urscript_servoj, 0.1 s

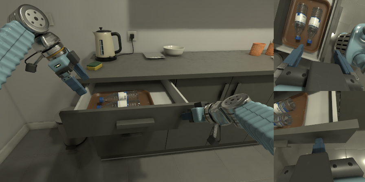R joints 58 -26 37 122 44 43 -55, 457 -266 59, 70 25 -67, 18 -97 -18, 0. L joints 0 25 38 44 -17 106 -59, 509 142 215, 15 -41 -90, -99 -11 -12, 94. Torso joints 251. Camera 62 -10 421, 87 -10 -49, -11 -99 0
servoj([1.0075, -0.4601, 0.6373, 2.1226, 0.7663, 0.7500, -0.9657]) # right
rq_move(255) # right
servoj([0.0084, 0.4292, 0.6667, 0.7654, -0.2935, 1.8417, -1.0270]) # left
rq_move(0) # left
set_torso([0.251])

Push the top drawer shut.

servoj([0.9873, -0.3413, 0.6803, 2.0834, 0.8016, 0.6297, -1.0090]) # right
rq_move(254) # right
servoj([0.0078, 0.4302, 0.6665, 0.7645, -0.2938, 1.8426, -1.0271]) # left
